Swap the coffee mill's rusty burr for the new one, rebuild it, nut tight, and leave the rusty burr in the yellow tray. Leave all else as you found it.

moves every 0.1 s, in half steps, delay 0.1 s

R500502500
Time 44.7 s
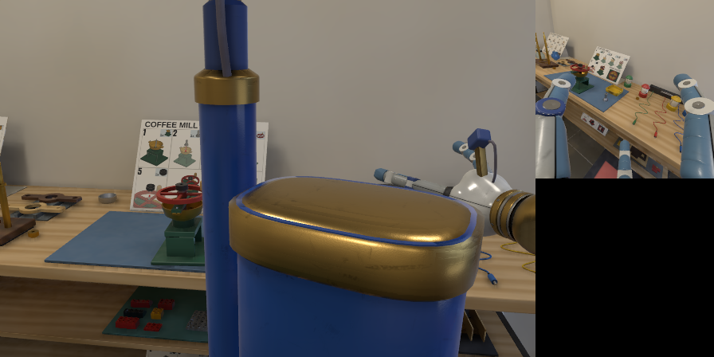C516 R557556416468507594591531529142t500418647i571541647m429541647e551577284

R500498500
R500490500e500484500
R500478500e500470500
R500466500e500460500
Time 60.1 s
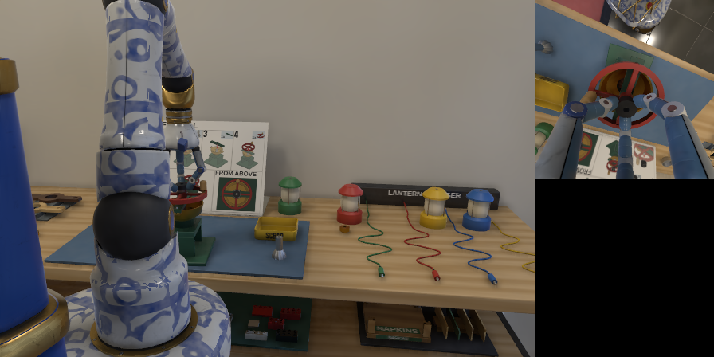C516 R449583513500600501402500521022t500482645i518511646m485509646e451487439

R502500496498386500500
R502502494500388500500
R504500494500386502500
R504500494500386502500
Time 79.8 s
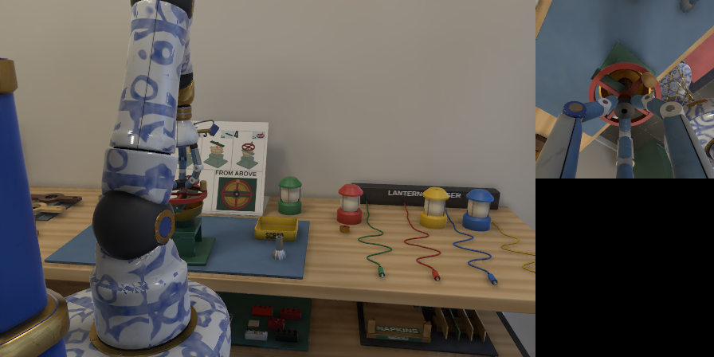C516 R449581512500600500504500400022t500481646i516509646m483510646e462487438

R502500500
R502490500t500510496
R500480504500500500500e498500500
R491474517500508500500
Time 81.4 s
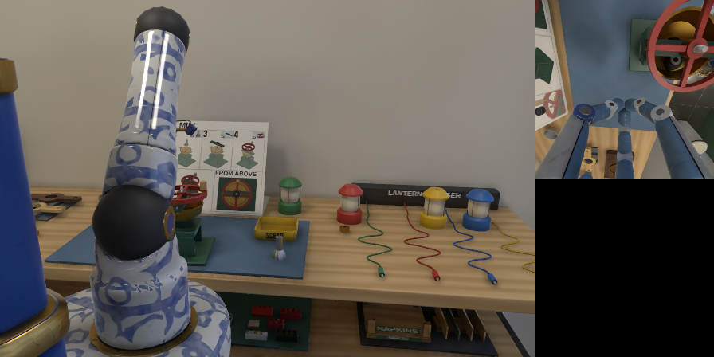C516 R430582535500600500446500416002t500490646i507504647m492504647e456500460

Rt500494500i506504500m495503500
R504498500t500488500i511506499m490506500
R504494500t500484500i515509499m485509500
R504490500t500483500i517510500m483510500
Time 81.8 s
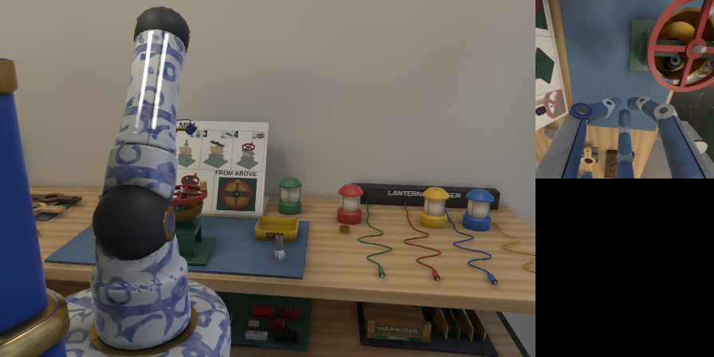C516 R431582535500600500446500416015t500483647i513507647m487507647e456500460

R504486500500506500500t500482500i517510500m483510500
R504480500500516500500t500482500i517510500m483510500
R506480495500526500500t500482500i516509500m484509500
R511482489498534500500t500483500i516509500m484509500
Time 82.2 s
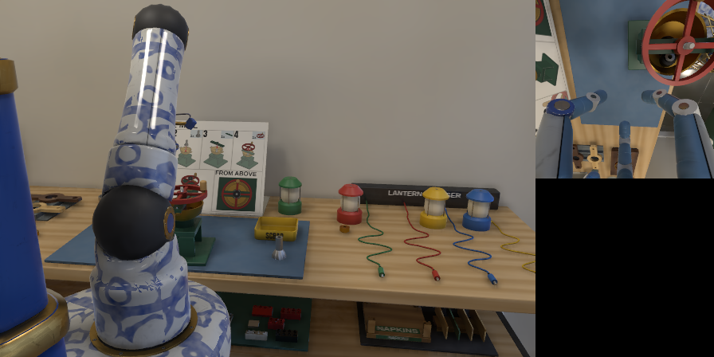C516 R431578535500600500439500420061t500460647i533519647m467519647e456499459

R515486485498538500500t500483500i516509500m484509500
R517488485500540500500t500483500i516510500m484510500
R517492483500542500500t500482499i516510499m484509499
R515494483498542500500t500486499i513507499m487507499
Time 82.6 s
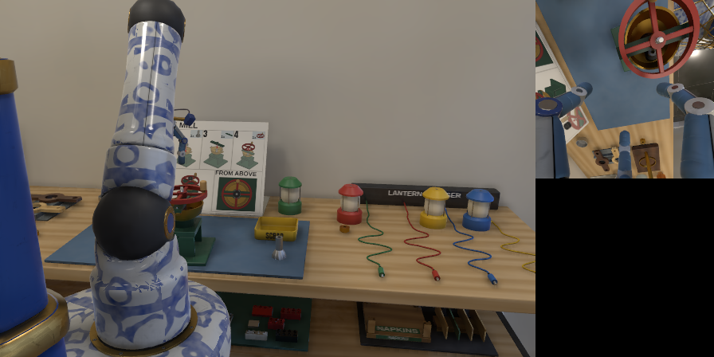C516 R433574532500600500419500442106t500438647i552531647m447530647e455496455

R515496485498540500500
R515496485500540500500t500497500
R517498485500542500500i501501500m499501500
R515498485498542500500
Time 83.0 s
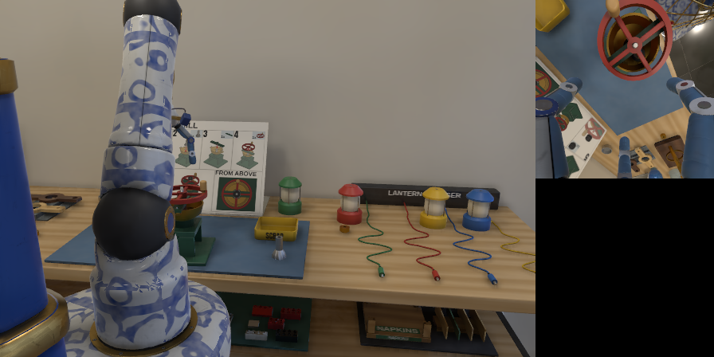C516 R436573528500600500404500470128t500427646i562536646m437536647e455493451

R515500487498540500500
R515500485500540500500
R515500485500540500500
R515500485498540500500
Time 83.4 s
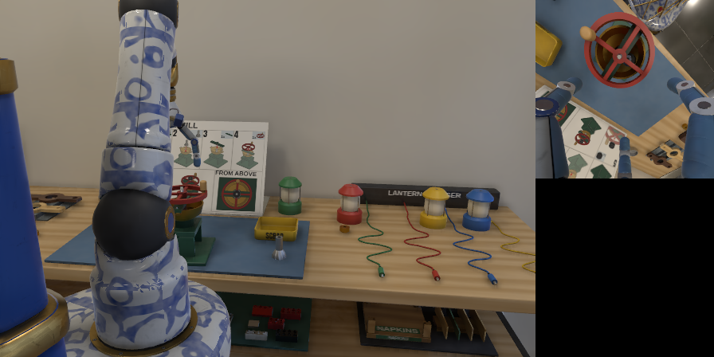C516 R439572525500600500400500502129t500427646i563536646m437536647e454491447

R515500487498542500500
R515502485500540500500
R515502485500540500500
R515502485498542500500
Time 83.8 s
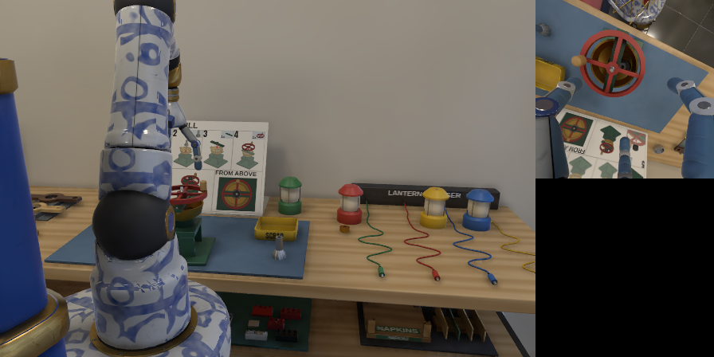C516 R441572521500600500406500533129t500427647i563536646m437536647e454489444

R515504485498542500500
R517504485500540500500
R517504485500540500500
R517506483500540500500
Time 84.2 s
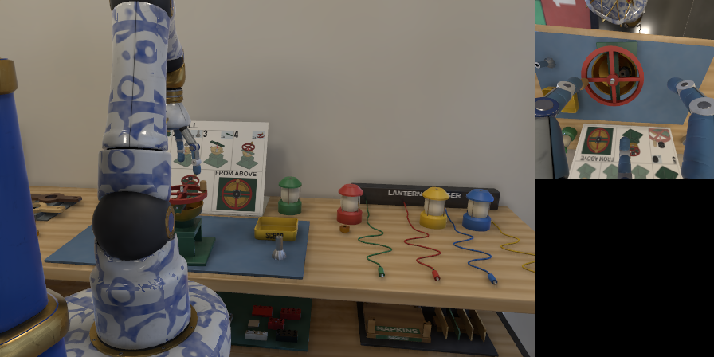C516 R444572518500600500421500561129t500427647i563536646m437536647e453487441

R518508481500540500500
R520510480498540500500
R519514484498538500500
R515518487500532500500
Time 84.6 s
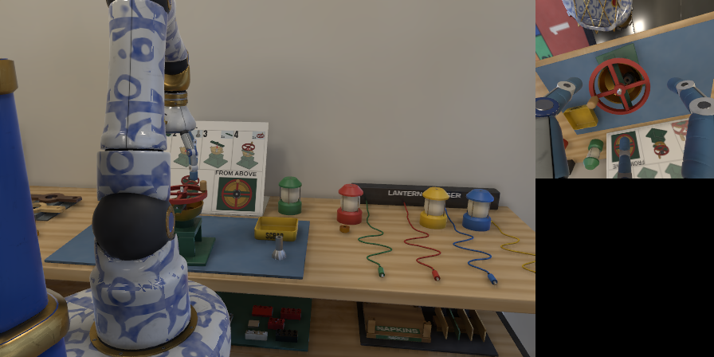C516 R448573513501600500443500582129t500427647i563536646m437536647e453486437

R511520491500522500500
R506518497500512500500
R504516500500506500500
R504512500
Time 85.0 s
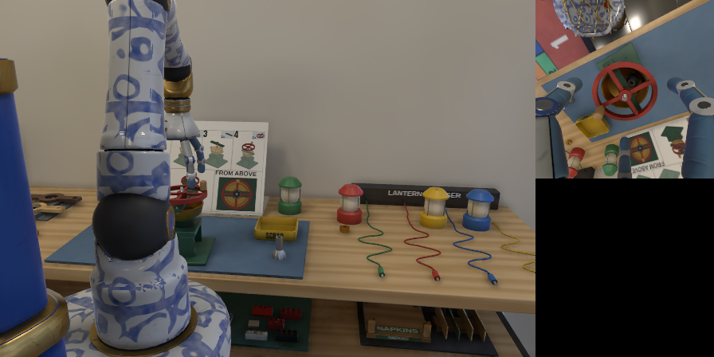C516 R449577512501600500456500590129t500427647i563536646m437536647e453486436

R502508500
hold
hold
hold
R504514502
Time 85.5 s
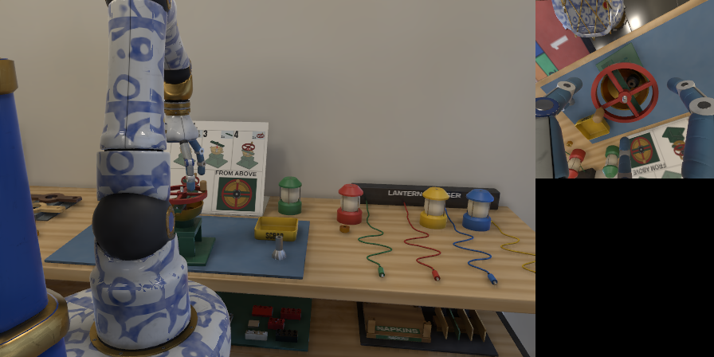C516 R449578512501600500457500590129t500427647i563536646m437536647e453486436

R506528502
R506534502498500502500
R504532502
R504528502
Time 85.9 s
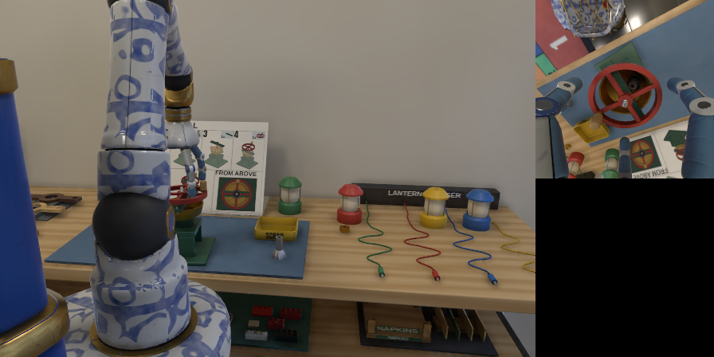C516 R449582512500600500457501590129t500427647i563536646m437536647e453487439

R504520500
R502512500
hold
hold
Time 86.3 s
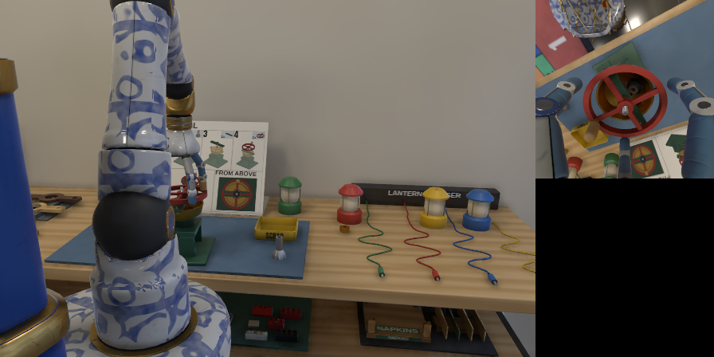C516 R449586512500600499457501590129t500427647i563536646m437536647e453487440

hold
Rt500506500i495497500m504497500
hold
Ri495497500m504498500
Rt500502500i495497500m505498500
Ri499499500m505498500
Rt500502500m504497500
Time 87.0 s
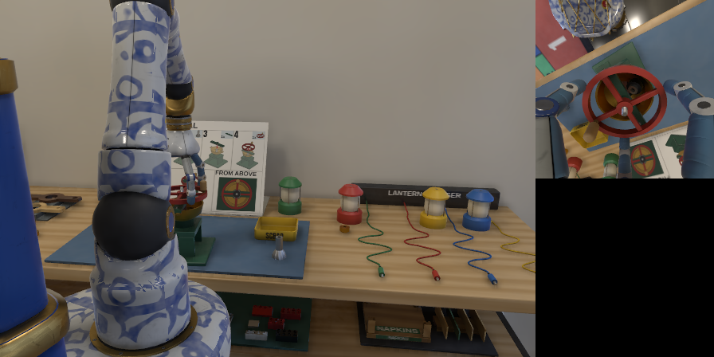C516 R449586512500600499457501590117t500433647i557533646m443533646e453487440

Rt500502501i493496501m505497501
R504502500t500509501i482490501m514492501
Rt500517501i473485500m523486500
Rt500519500i473484499m526486499
hold
Rt500518501
R504496500
R504486500
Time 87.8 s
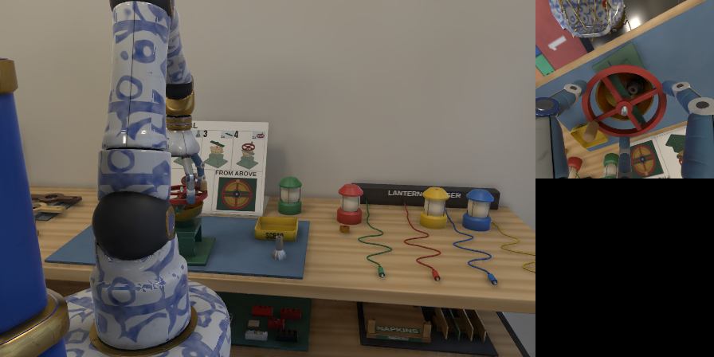C516 R449586512500600499457501590112t500435647i556532646m445532647e453487440

R504472500
R502460502
R488458505
R461464509
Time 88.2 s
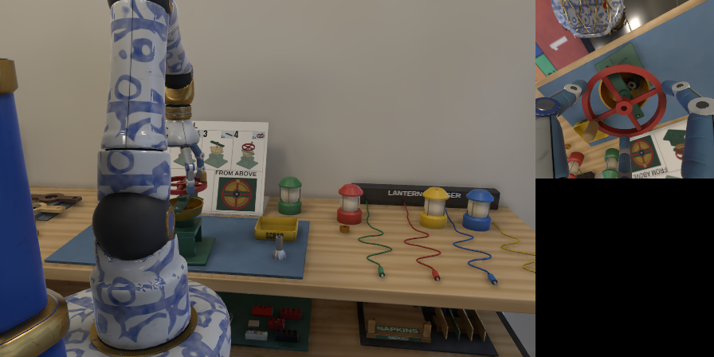C516 R449579512500600500457500590112t500435647i556532646m445531647e453486438

R435476515
R416492519
R408508519
R406522518
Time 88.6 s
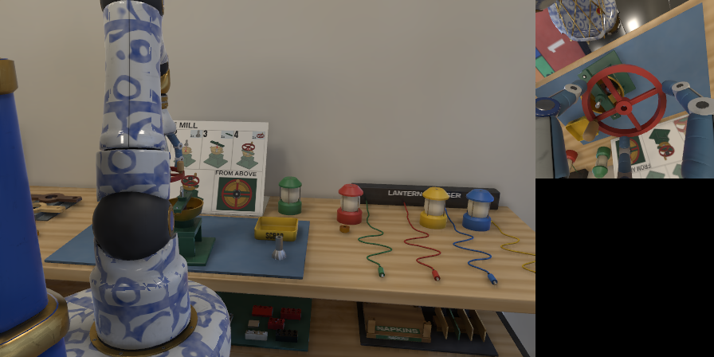C516 R433575516500600499457501590112t500435647i556532646m445531647e450487440

R412536519
R416548517
R424562516500500502500
R437574513
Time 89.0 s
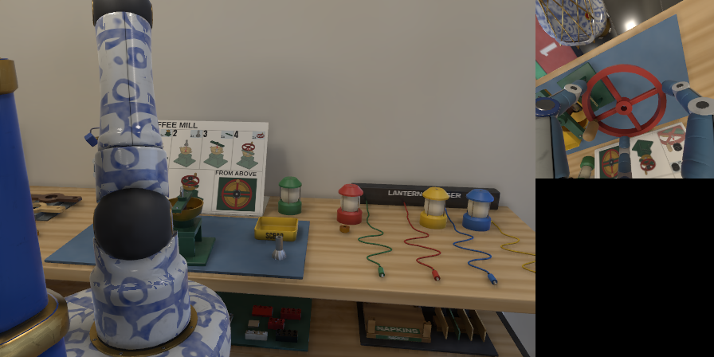C516 R413584520501600499457501590112t500435647i556532646m445531647e443492448

R449582510
R459590509e452544542
R471594506e454546542
R482592505e463546539
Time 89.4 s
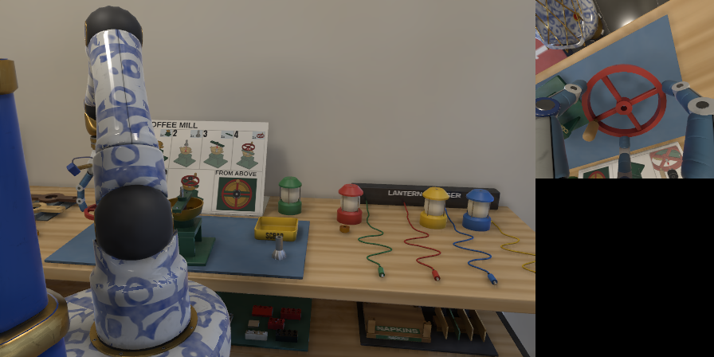C516 R401602522500600499457501590112t500435647i556532646m445531647e436500457

R492580501e469542534
R498568500e472536528
R504550500500500502500e476528520
R504532500
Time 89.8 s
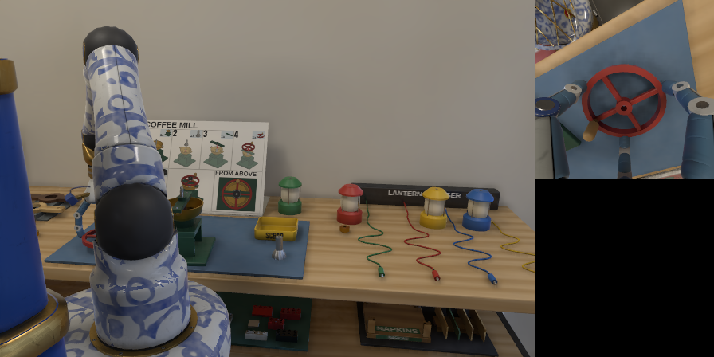C516 R399619523500600499456501590112t500435647i556532646m445531647e432507465

R504520500
R504512500
R504508500i474483499
hold
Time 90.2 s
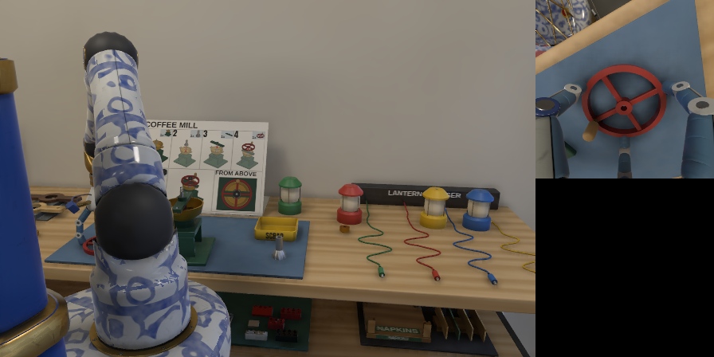C516 R399623523500600499457501590112t500435647i556532646m445531647e431510466

R504504500
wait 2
Rt500509501i487492501m512493501
Rt500499500i500500501m500500501
R504502500i501501500m499500500
Rt500499500i501501500m498501500
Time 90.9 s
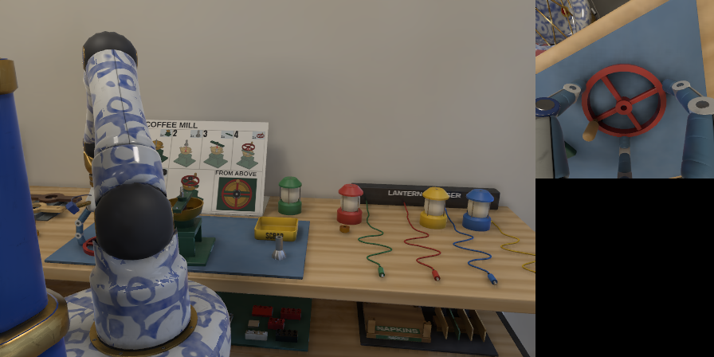C516 R399623523500600499456501590115t500433647i558532647m445532647e431510466

R504496500t500498500i501501500m498501500
R504488500t500498500i501501500m497501500
R502482500t500495500i505504500m494504500
R502482500i504503500
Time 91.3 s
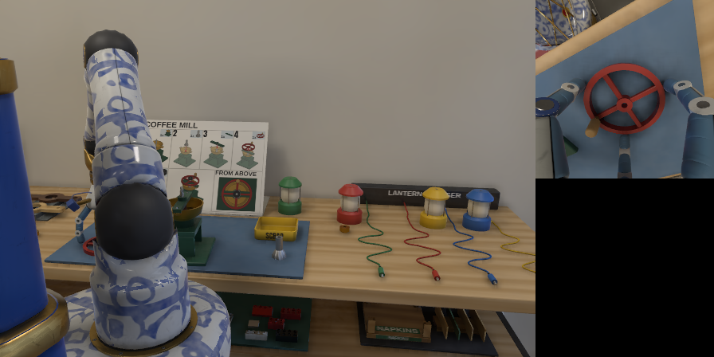C516 R399621523500600499457501590120t500430647i560533647m442533647e431509466

Rt500498500
hold
hold
hold
R504490500t500504500i497499500m502499500
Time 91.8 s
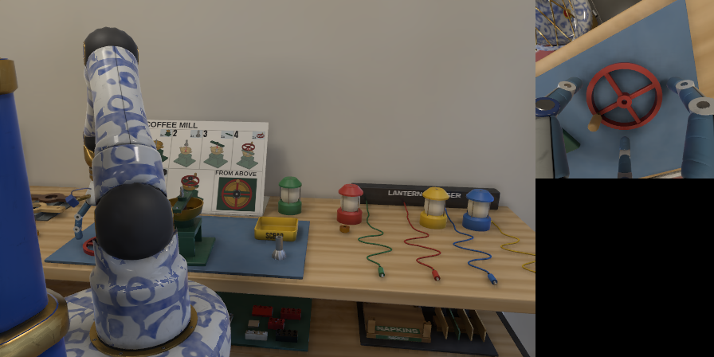C516 R399619523500600499457501590129t500427647i563536647m438536647e432508465

R504478500t500510500i493496500m507496500
R504462500t500512500i490494500m510494500
R504448500500502500500i490494500m510494500
R508430501498508500500t500505500i490494500m510494500
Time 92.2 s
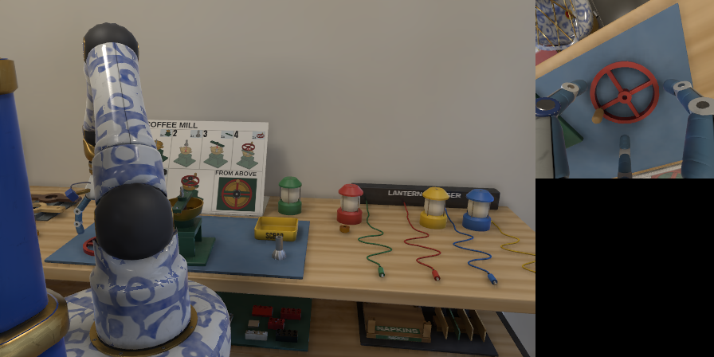C516 R399614523500600499457501590113t500436647i557532647m444533647e433505463

R516418499498514500500t500504500i489494500m510494500
R528412496498518500500t500505500i489494500m510494500
R543412493496520500500t500507500i489494500m510494500
R557420491496522500500t500508500i489494500m510494500
